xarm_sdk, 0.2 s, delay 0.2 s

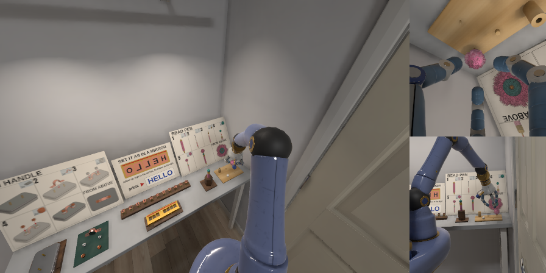R 615 -159 94, 37 -10 -92, 76 60 24, 46, tips 0 -31 146, 27 15 147, -27 15 147. Base. Camera 27 135 729, 80 -14 -58, -18 -98 0
arm.set_servo_cartesian([614.7, -158.6, 94.2, 165.5, 17.5, 124.0])
arm.set_gripper_position(273)
arm.move_thumb(0.0, -30.5, 146.2)
arm.move_index(26.8, 15.4, 146.8)
arm.move_middle(-27.0, 15.4, 146.7)
base.move(0.0, 0.0, 0.0)

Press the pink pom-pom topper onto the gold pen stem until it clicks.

arm.set_servo_cartesian([625.5, -166.4, 77.3, 164.8, 22.9, 129.8])
arm.set_gripper_position(272)
arm.move_index(26.8, 15.1, 146.7)
arm.move_middle(-27.0, 15.5, 146.7)
